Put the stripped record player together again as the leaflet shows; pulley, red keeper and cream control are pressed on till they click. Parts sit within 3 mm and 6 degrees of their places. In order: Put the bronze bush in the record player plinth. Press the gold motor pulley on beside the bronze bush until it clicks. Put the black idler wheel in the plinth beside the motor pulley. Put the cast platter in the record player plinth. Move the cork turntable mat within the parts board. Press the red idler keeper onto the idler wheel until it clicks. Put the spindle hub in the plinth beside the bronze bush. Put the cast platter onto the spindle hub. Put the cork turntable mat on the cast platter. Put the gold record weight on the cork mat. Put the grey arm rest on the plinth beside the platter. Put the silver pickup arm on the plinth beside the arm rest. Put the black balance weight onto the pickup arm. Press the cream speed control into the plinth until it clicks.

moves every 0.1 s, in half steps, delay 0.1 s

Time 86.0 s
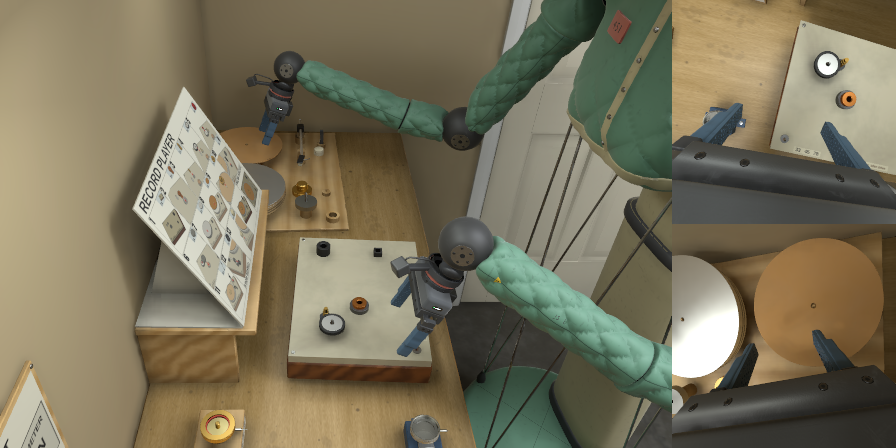C539 R453723620466593488482506598077e593699601 L535709433459591498499502600110e667705392

R456494401497524490509 L444516589499514498500
R455492399499522489500 L445514591500512500500
R457492403500518491508 L445514588500510500500
R463494415499516494500 L453512577500508500500
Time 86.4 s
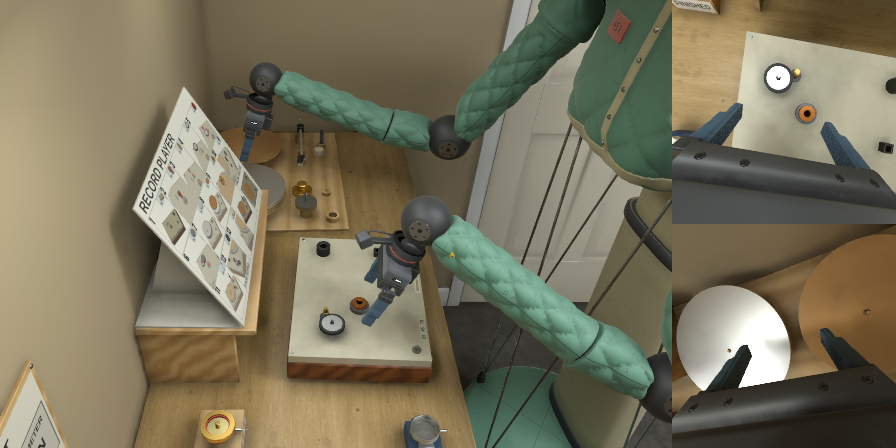C539 R442723596472596492502509600105e579696583 L520714456460592500509504599110e647709406

R469494426499516494505 L461508567500508500500
R484494454499512494500 L475506543500508500500
R495492478498508496500 L486502525500506500500
R502496492499506498500 L495500512500504500500
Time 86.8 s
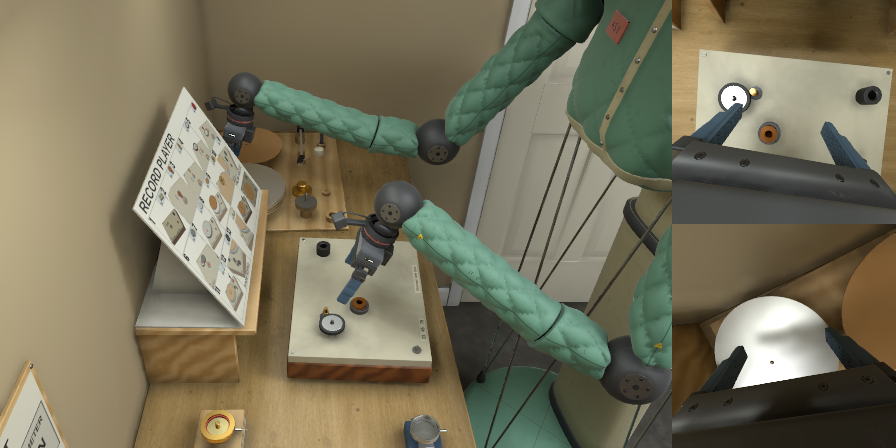C539 R436723584476597494512509599110e573694576 L513716468460592502515505599110e639709412

R502496495
hold
L501498497
hold
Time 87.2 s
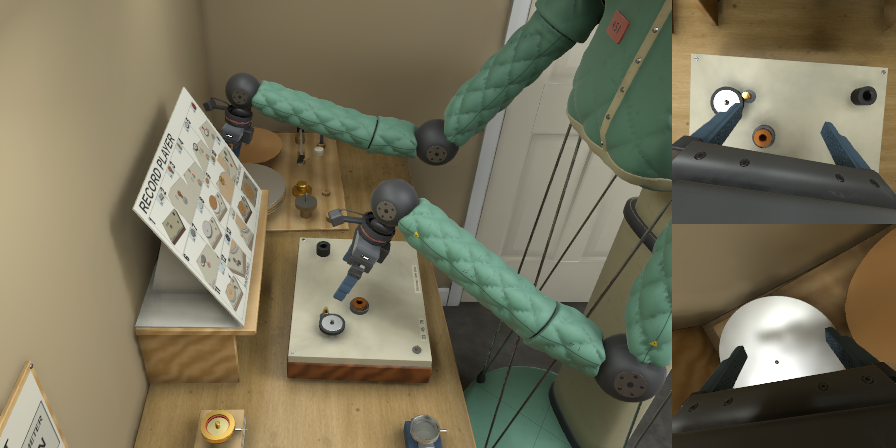C539 R436723582477597494515510598110e572693574 L512716470461592502516505599110e638709413

hold
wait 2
L504496498
L504496495
hold
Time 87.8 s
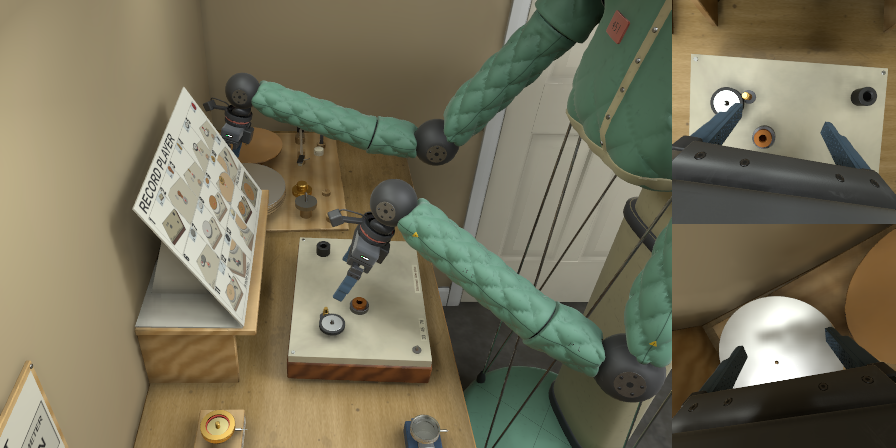C539 R436723582477597494515510598110e572693574 L512716470461592502516505599110e638709412

L504498498
hold
hold
B500496495
B499486482
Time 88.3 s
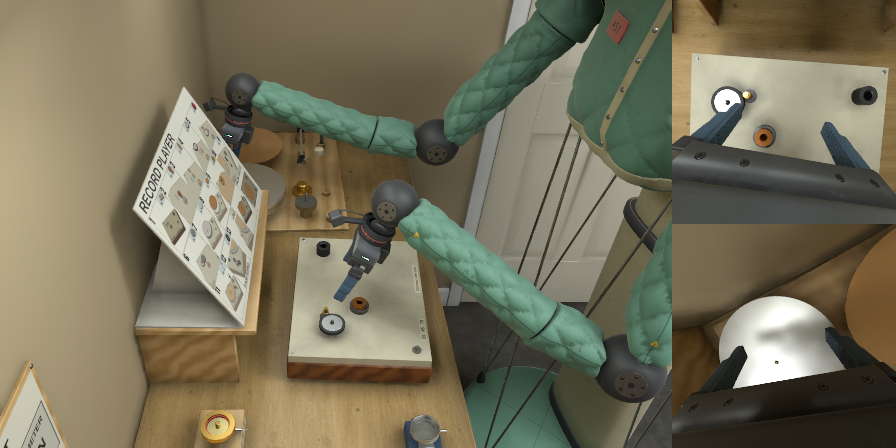C539 R436722584477597495516509598110e573693576 L512716471461592503517504598110e638709413

B498475467
L501496511498500501500 B498468457
B498467457
B498473466
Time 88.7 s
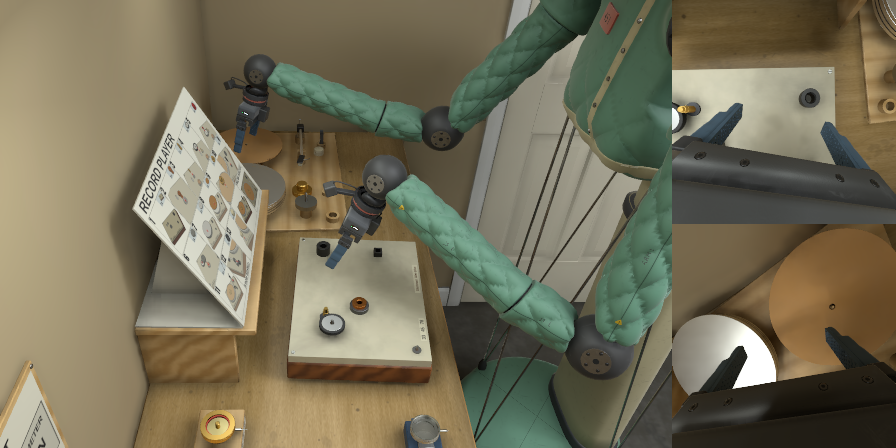C539 R446723625476597497527510596110e581693600 L508716503461592507528505596110e626709431

B499485481
hold
hold
hold
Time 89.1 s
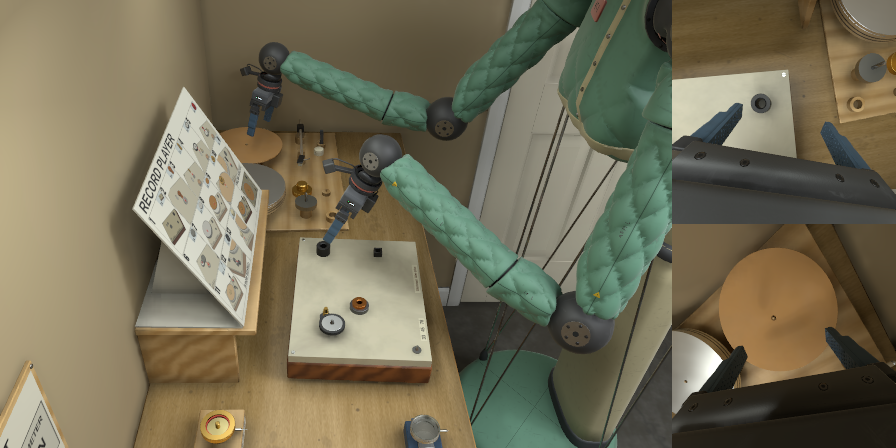C539 R450723635476597497530510595110e584694606 L508716512461592508531505595110e625709435

hold
hold
hold
hold
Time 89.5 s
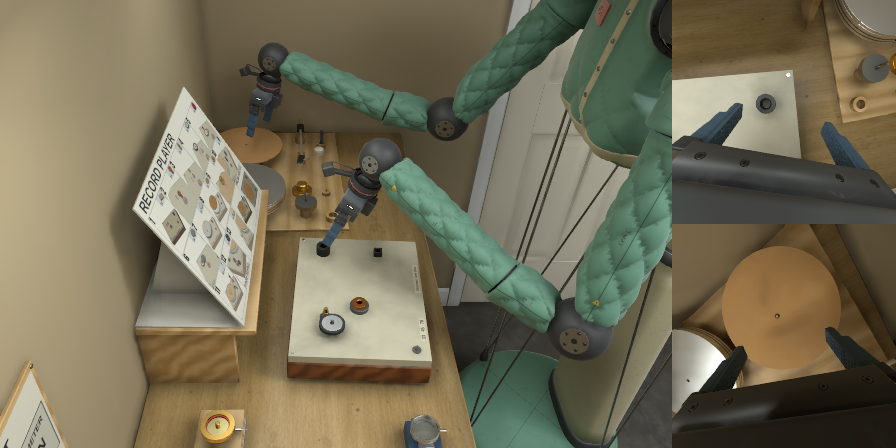C539 R450723635476597498530509595110e584693606 L507716511461592508532505595110e624709436

hold
hold
R501494492498508497500 L504470495500502497500
R500496490495518494500 L503440500499506496500
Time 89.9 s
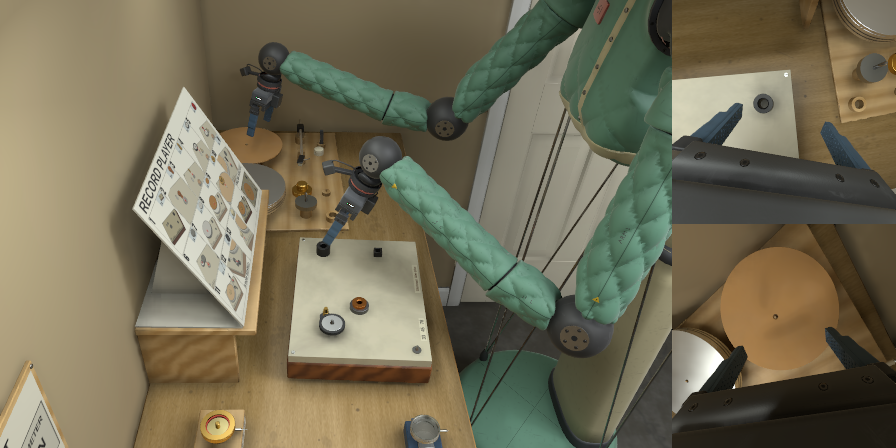C539 R450723635477597497533510594110e583693605 L508714511462592509532505595110e623709436

R494496479496522491500 L495418506498508494500
R487496467494524489500 L488406514497508492500
R483494455493528490500 L470412533496510491500
R481494449493528490500 L452434552496512488500
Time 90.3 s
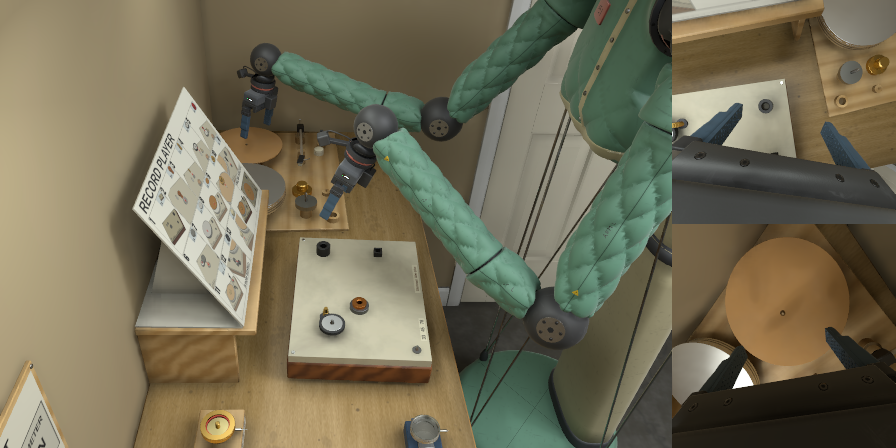C539 R448722630483599497548511587110e579691601 L506697514466594509537505593110e613707438

R484494449493528488500 L440460563497512490500
R485492454493528488500 L432480569497510492500
R486492455493528490500 L430492573497510492500
R487492457493528490500 L429496574497510492500
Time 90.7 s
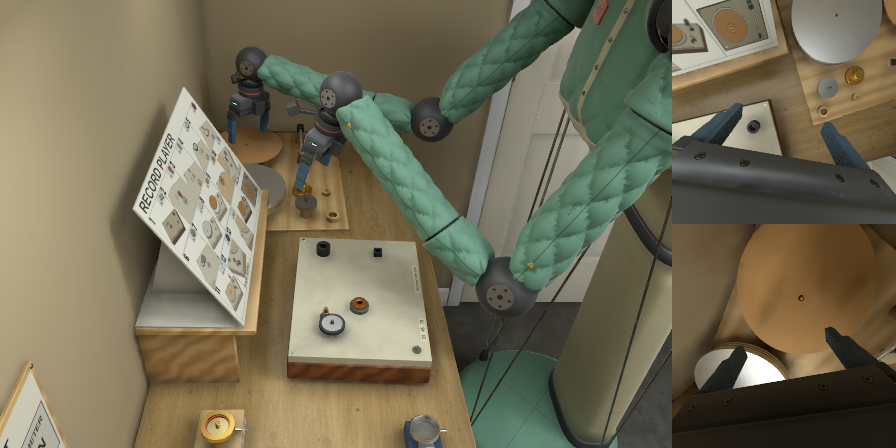C539 R443722618491599493569511572110e570686590 L489691531476597508547504588110e587698455

R487494457493528490500 L430498570498508494500
R487494457494528489500 L430502570498508494500
R488496454493528488500 L434520565498510491500
R486498458492528489500 L441542558498512491500
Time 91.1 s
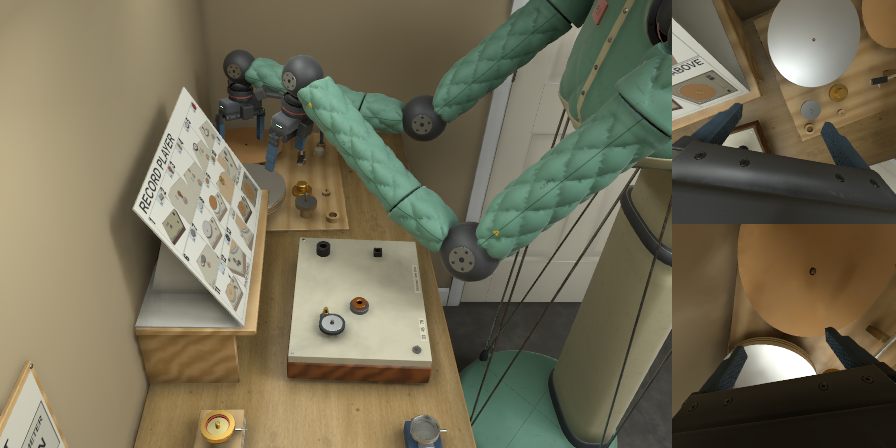C539 R440722610497599490582508557110e565682585 L475692545481598507552504585110e576691466

R488502461493526490500 L459570541498512491500
R493506468494526489500 L478590524497510492500
R496506478496524491500 L496598508498510494500
R499508483494520492500 L503592498499508496500
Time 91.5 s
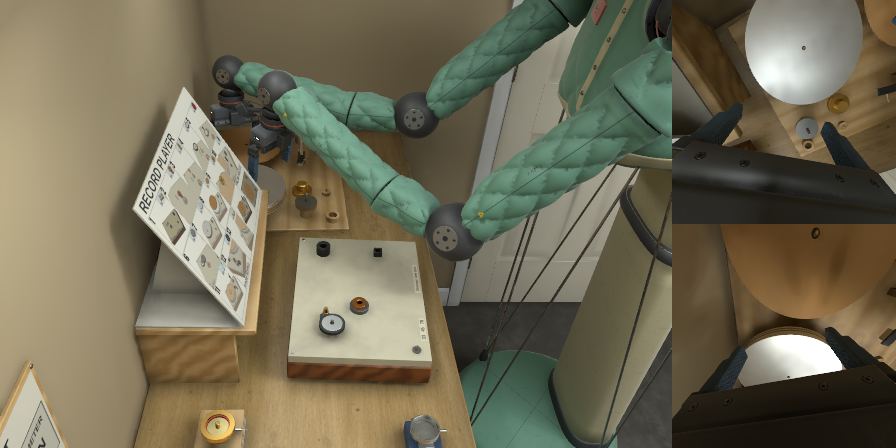C539 R437724603503599484592503538110e559677579 L466709554489599506559502580110e569686474

R500508487495518494500 L505578494499506496500
R501506494496514495500 L505558496499506496500
R503504498498508497500 L503534498
L502518499
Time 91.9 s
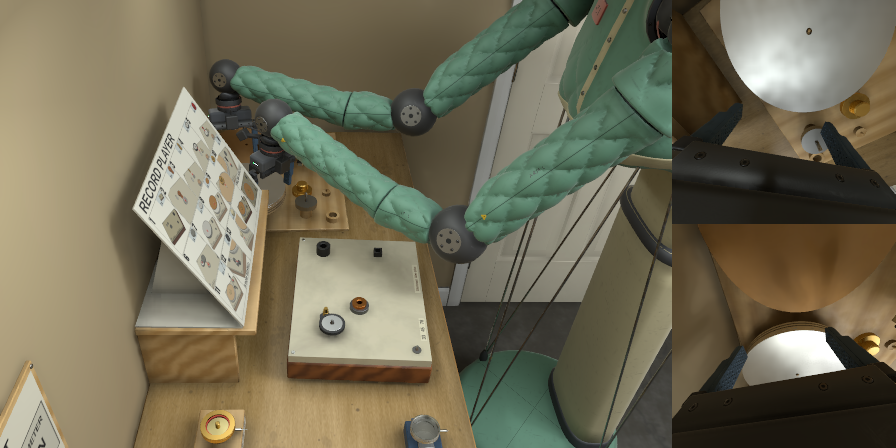C539 R437726601505598480596500527110e557674578 L467725554493600506563500577110e571687475

R502498499500502500500 L502504499500500500500
L503498498
hold
hold
hold
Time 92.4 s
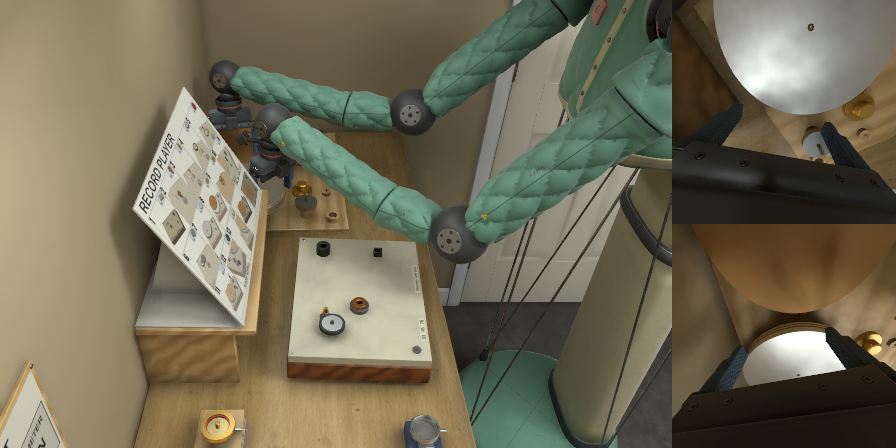C539 R436727601505598480597500525110e557674578 L467726554494600505563500577110e571688475

hold
hold
R503496500 L500496500
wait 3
R503494498
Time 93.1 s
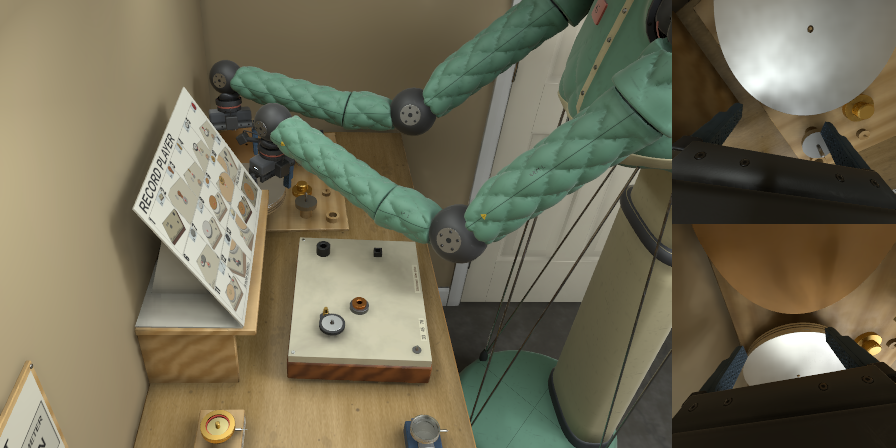C539 R436727601505598480597500525110e557674578 L467726554494600505563500577110e571687475

Re489490531
Re492494549
R504498502
Re485484524 L503496500
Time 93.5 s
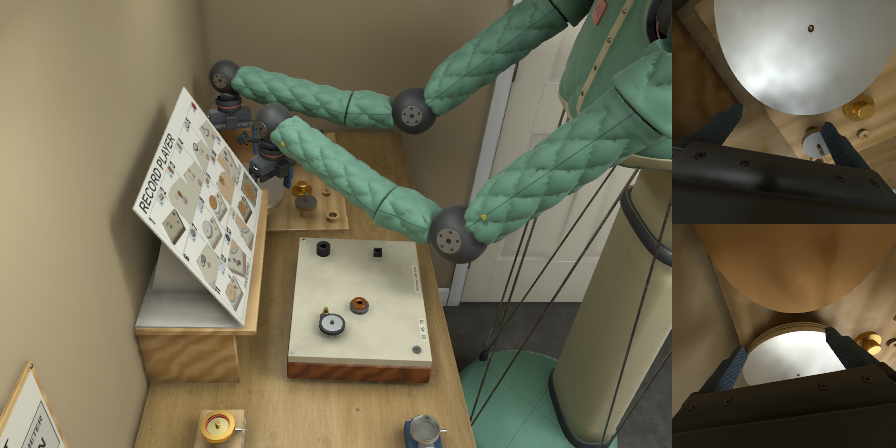C539 R437727601506598480597500526110e558676582 L467726554494600505563500577110e571687475

hold
hold
hold
Re479480499
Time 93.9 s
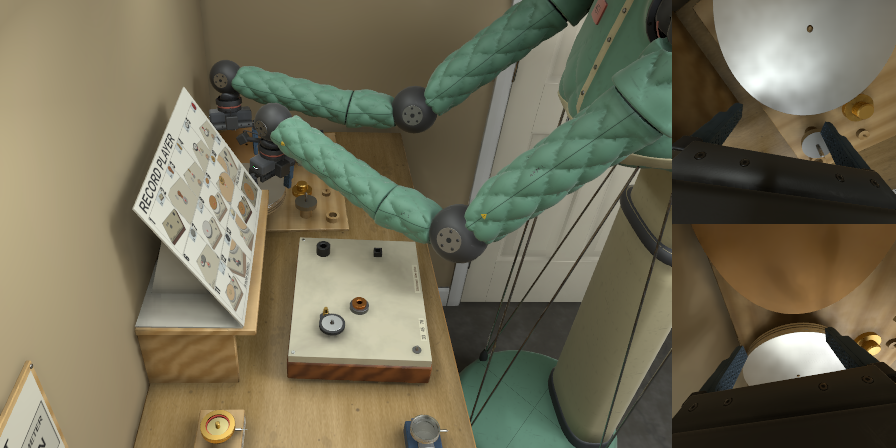C539 R437727601505598480597500525110e558676584 L467726554494600505563500577110e571687475

Re474474479
Re472470466
Re471466465
Re470466467
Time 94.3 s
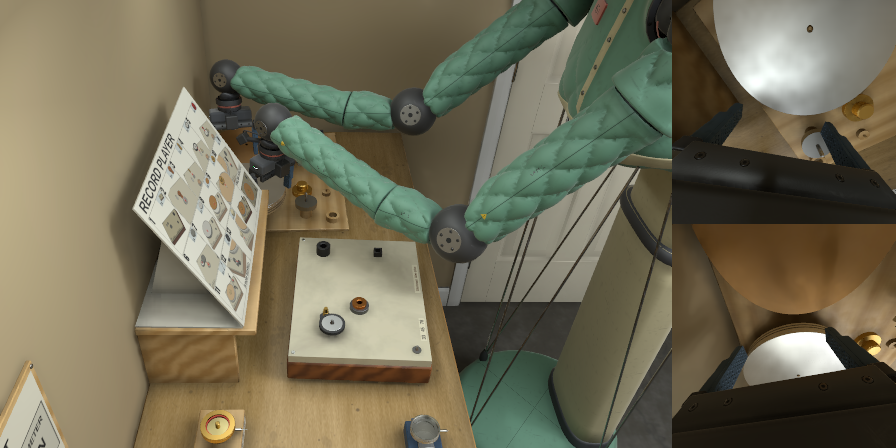C539 R437727602505598479597500525110e557674578 L467726554494600505563500577110e571687475

Re469462469
Re468462471
hold
Re481478505
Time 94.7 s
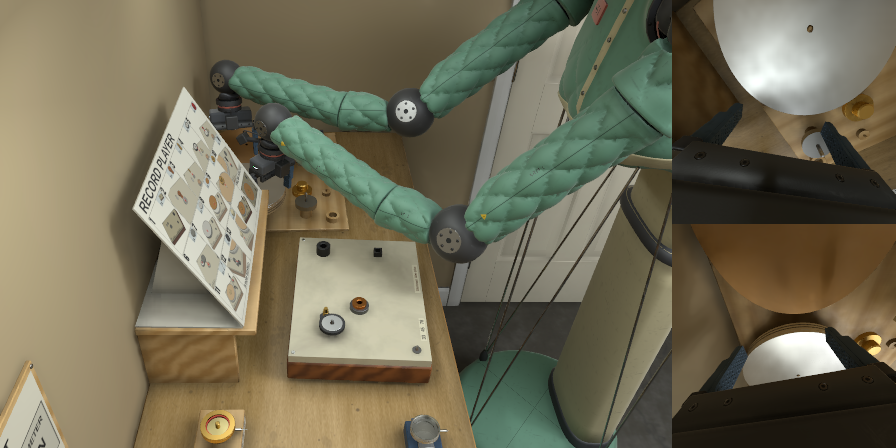C539 R437727601505598479597500525110e554670568 L467726554494600505563500577110e571687475

hold
hold
hold
R503498498 L503500498
R506510498 L507512500
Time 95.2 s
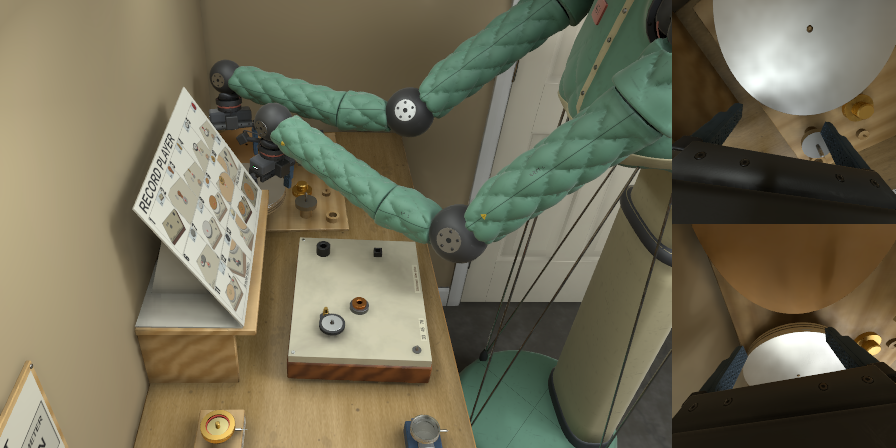C539 R437727601505598480597500525110e553669566 L467726554494600505563500577110e571687475

R510524500 L510524503
R508530501 L507528502
R504528499 L503528500
R503524498 L503526500
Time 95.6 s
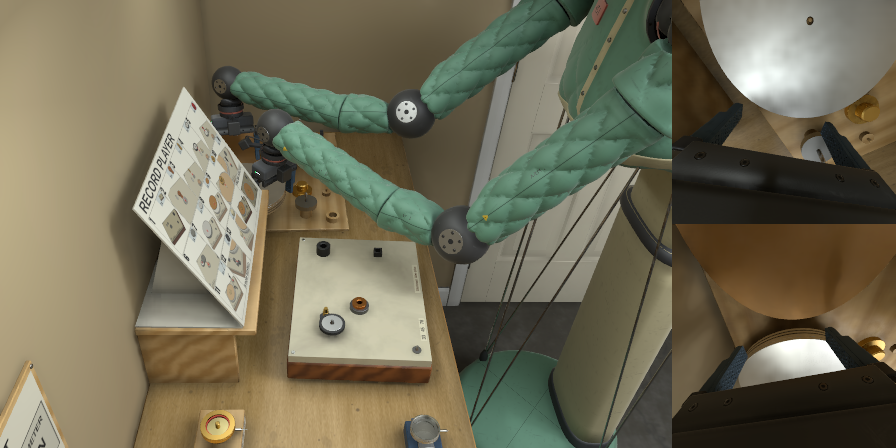C539 R438733602506598480597500525110e554670568 L468732555494600505563500577110e573688476

R504524495 L502526499
R504516495 L502518499
R505508496 L502508499
R506502495 L501502502
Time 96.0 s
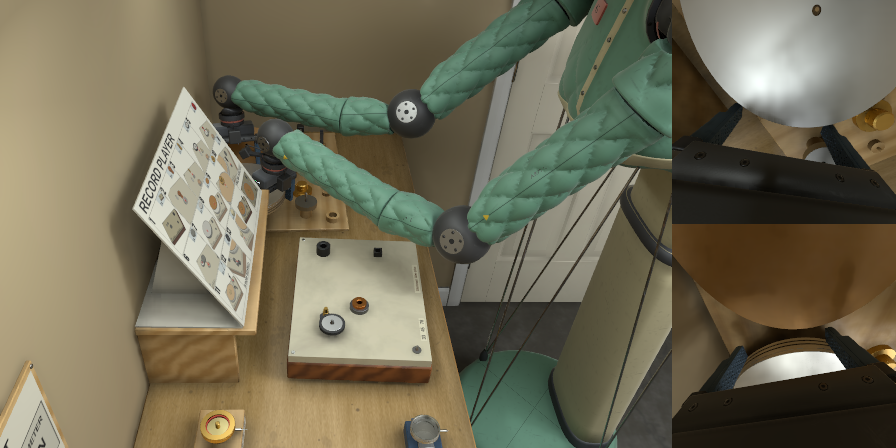C539 R438738601506598480597500525110e555671568 L468738555494600505563500577110e573689476

R507498492 L499498506
R507496490 L498496507
R507496490 L496496508
R509496488 L494496509
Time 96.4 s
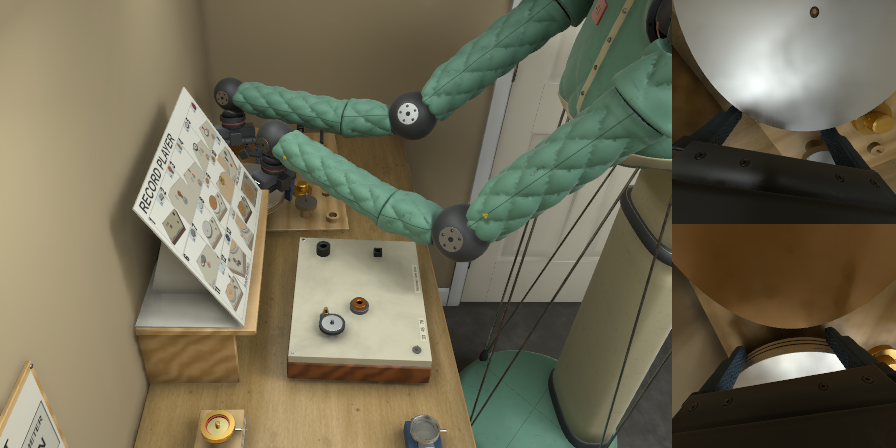C539 R439738600505598480597500525110e556672567 L467738556494600505563500577110e573688477

R511498484 L494496512
hold
L494494512
hold
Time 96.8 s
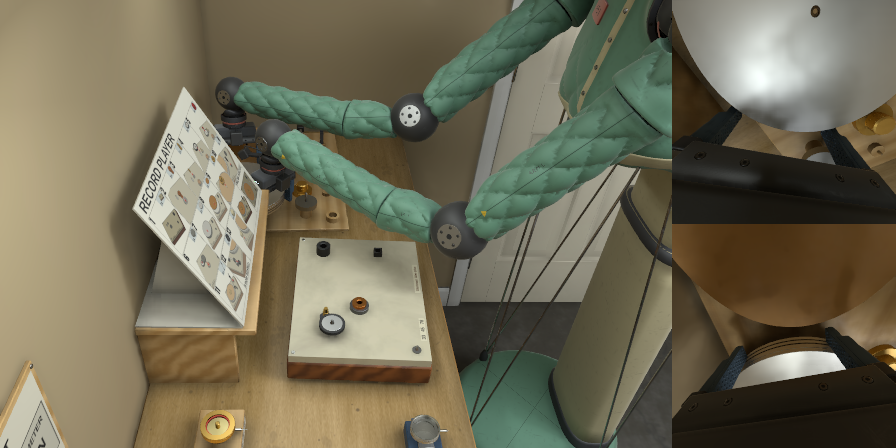C539 R439738600504598481597501524110e556672566 L467738556495600504563500577110e572687478

hold
Re490494523
Re496504541
R511500484e501508554
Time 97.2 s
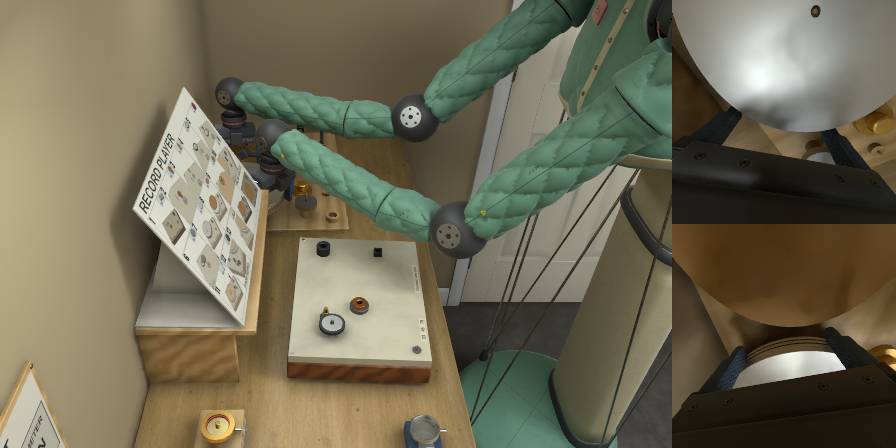C539 R439738600504598482597501524110e557673567 L467738556496600503563500577110e572687478

Re502508562
Re500504563
Re497500562
Re496496564
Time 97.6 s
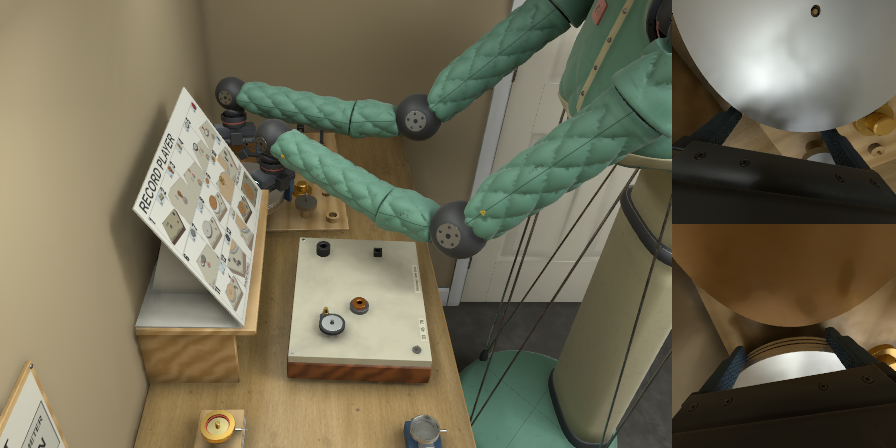C539 R439737600503598482597501524110e560678578 L467738556495600503563500577110e572687478

Re493492563
Re490488560
Re489486558
Re488482557
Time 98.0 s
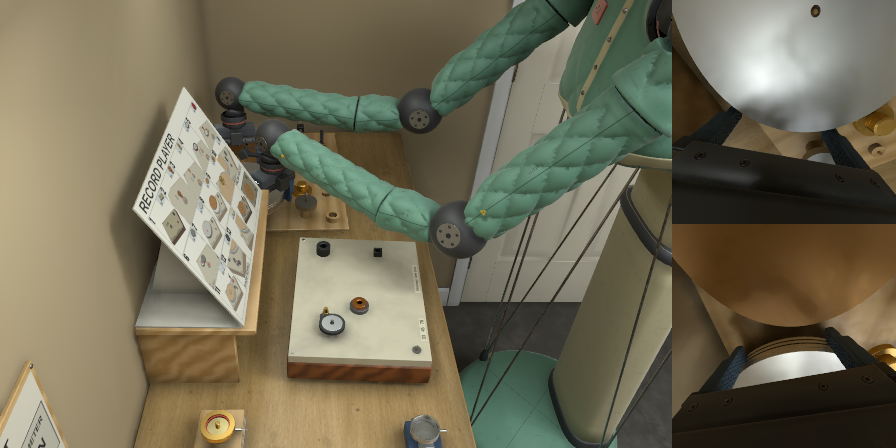C539 R439738600504598482597501524110e563680591 L467738556495600503563500577110e572687478

Re485480557
Re484476555
Re482472552
Re481470547
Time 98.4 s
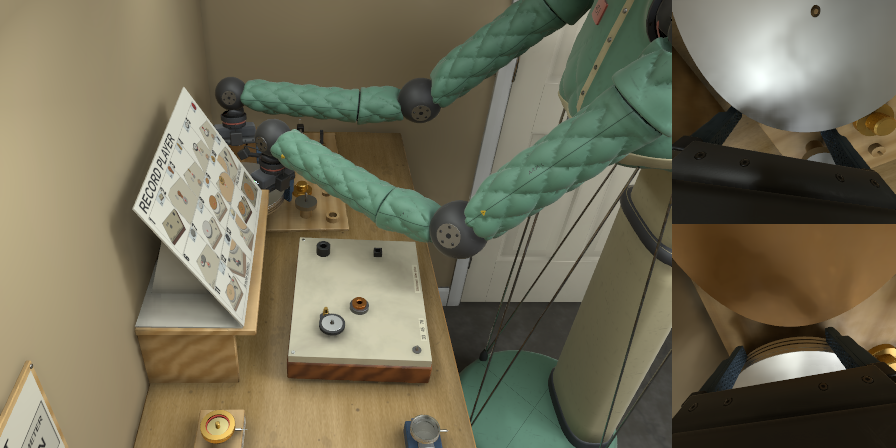C539 R439738600504598482597501524110e564679604 L467738556495600503563501577110e572687478

Re480468546
R509500483e477466543
Re476462541
Re475460537
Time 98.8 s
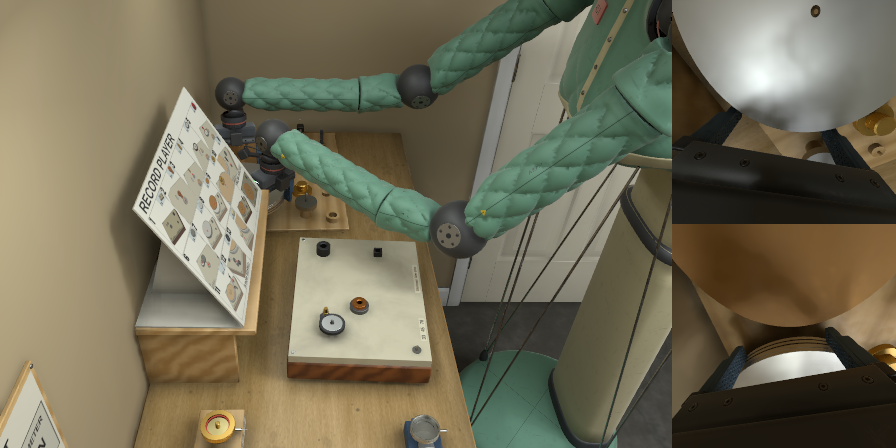C539 R439738600504598482597501524110e564674620 L467738556495600503563500578110e572687478

Re474460532
Re472458529
Re472458526
Re470454523
